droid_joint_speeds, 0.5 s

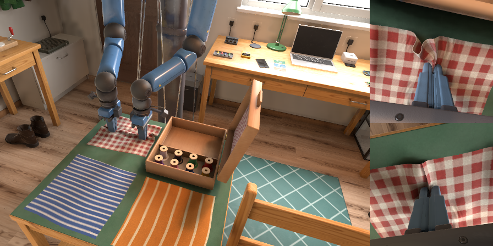R joints -21 7 75 0 -84 -69, 436 -89 793, -1 0 -100, -100 -1 1, 4. L joints -22 8 74 1 -82 -68, 435 51 793, 0 0 -100, 100 0 0, 3. Torso joints 781. Base. Camera 1122 377 1465, -77 -17 -62, -28 96 8

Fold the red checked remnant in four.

[-0.01, -0.03, 0.16, -0.01, -0.11, 0.01, 0.96, -0.01, -0.02, 0.16, -0.02, -0.13, 0.01, 1.00, 0.001, 0.000, 0.000, 0.000]
